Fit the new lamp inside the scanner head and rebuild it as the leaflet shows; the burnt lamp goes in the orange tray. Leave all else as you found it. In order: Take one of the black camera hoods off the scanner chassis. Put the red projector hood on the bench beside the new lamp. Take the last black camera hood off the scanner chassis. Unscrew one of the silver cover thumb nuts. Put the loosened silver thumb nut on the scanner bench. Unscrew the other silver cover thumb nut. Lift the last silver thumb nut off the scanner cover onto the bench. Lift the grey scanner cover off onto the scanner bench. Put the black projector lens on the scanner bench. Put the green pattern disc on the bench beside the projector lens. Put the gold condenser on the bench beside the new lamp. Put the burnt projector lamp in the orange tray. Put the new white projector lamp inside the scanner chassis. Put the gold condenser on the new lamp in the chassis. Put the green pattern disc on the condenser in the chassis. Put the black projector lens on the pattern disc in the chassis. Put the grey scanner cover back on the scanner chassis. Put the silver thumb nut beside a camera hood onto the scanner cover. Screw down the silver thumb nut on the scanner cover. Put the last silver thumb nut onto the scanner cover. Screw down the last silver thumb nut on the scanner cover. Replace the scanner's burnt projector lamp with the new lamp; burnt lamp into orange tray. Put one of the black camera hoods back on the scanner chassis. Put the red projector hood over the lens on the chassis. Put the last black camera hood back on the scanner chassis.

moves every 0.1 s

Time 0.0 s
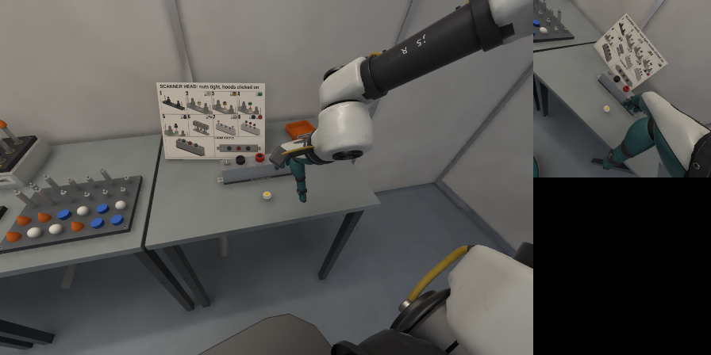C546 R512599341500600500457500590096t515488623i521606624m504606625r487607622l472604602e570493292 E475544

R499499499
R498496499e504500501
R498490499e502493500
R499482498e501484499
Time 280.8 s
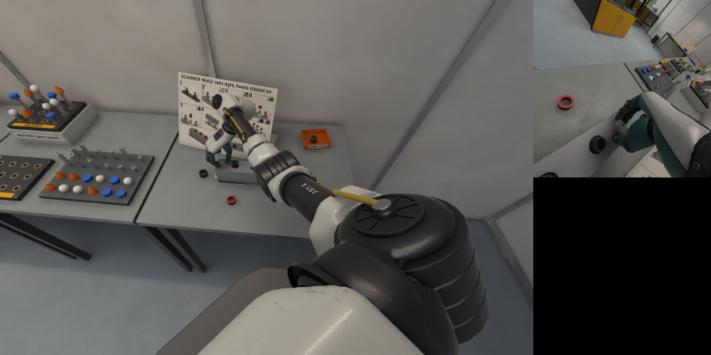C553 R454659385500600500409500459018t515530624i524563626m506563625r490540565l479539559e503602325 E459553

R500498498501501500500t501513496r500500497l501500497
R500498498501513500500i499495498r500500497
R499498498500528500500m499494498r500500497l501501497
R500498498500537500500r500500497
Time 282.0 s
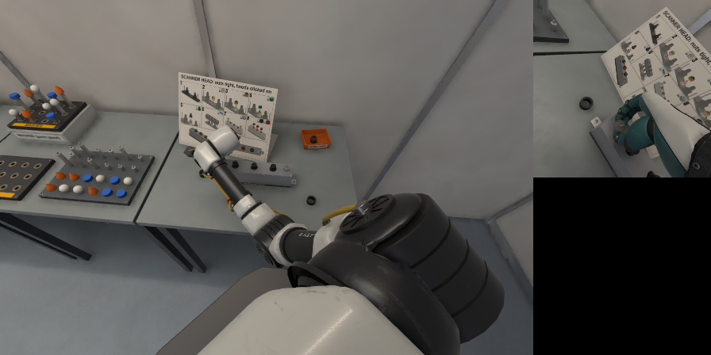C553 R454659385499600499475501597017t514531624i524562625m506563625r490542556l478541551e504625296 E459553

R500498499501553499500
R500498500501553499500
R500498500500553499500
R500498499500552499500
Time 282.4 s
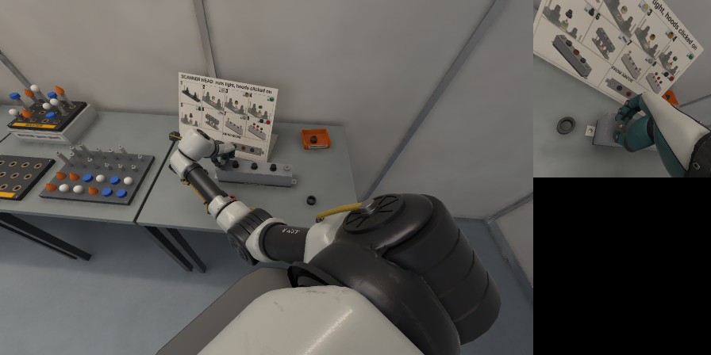C553 R454659385499600500548500588017t514531624i524562625m506563625r490542556l478542551e490619296 E459553

R501497499500547499500
R501497499500543499500
R501497499500532499500
R501497499500517500500
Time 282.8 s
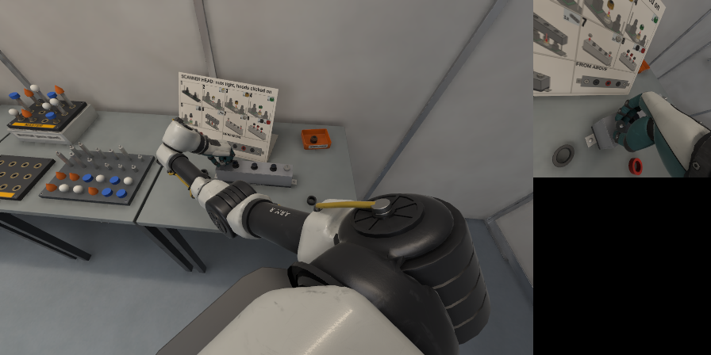C553 R454659385500600501586500551017t514531624i524562625m506563625r490542556l478542551e480605306 E459553

hold
hold
R501497499499497499500t503513496i499495498m500494497
R501498499499492499500t501504499i500498499m500498499
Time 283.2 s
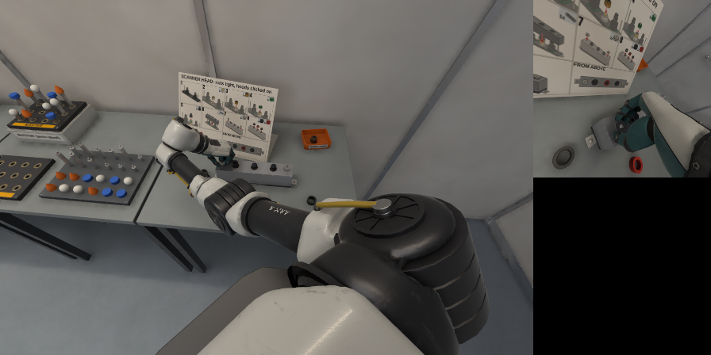C553 R454659385500600500586500552017t514530624i524562625m506563625r490542556l478542551e479604307 E459553

R501498498500478500500t500499500i500501500m500501500
R501498498500463500500t499497500i500503500m500504500
R500498498500454500500t499496499i500505500m500505500
R500499498499450500500t499497500
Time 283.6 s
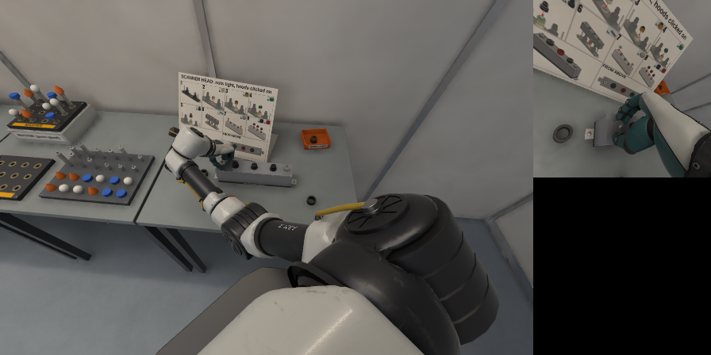C553 R454659385500600500547500588025t514526624i524566625m506567625r490542556l478542551e487616298 E459553

R500499498500449500500t500498500i500502500r500499501l500499501
R500499499500449500500r500497503l500500503
R500499499500449500500t501500500i500501501r500499506l500499503
R500499499500448500500r500499505l501497504
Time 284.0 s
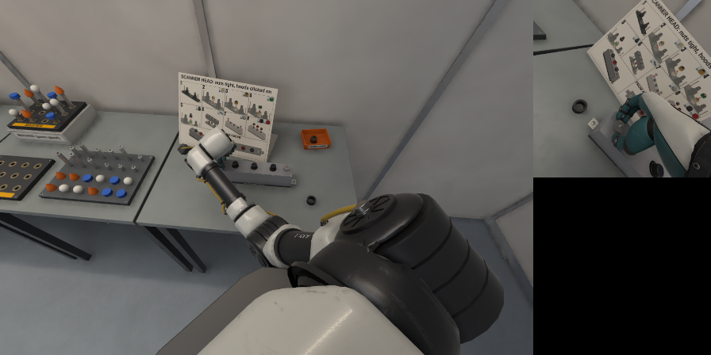C553 R454659385501600500475500597028t514525624i524568625m506568625r490540561l478541554e500625294 E459553

R499499498500448501500i499501500l501498504
R499499499499448501500r500500502l501499503
R500499499499449500500r500500502
R500498499499448500500r500500502l500500502
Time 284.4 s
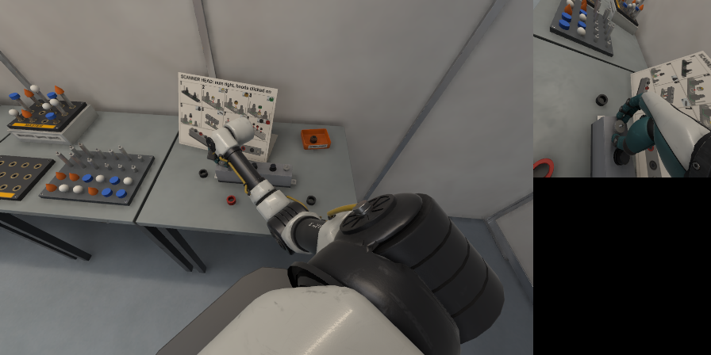C553 R454659385501600501415501553028t515525624i523568625m506568625r490540564l479539558e511624303 E459553

R500498498498448500500r500500502
R500498498498449501500
R500498498498452501500r500500501
R500497498498458501500
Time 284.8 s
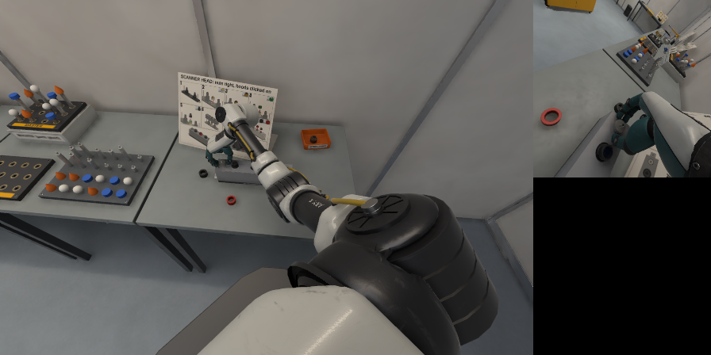C553 R454659385501600501401501485028t515525624i523568625m506568625r490540565l479539559e511613318 E459553

R500497498499464500500
R500497498499477500500
R500497498499490500500
R501498498500498500500
